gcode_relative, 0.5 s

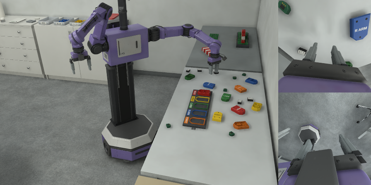R 372 -444 1068, 0 0 -100, 0 -100 0, 94. L 468 544 845, 1 0 -100, 5 -100 0, 48. Base. Camera 1994 -821 1778, -79 37 -48, 45 89 -5

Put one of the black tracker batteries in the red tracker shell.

T2 G91 G1 X-47.8 Y61.4 Z-19.7 A-0.2 B-0.4 C-11.8 S47.8
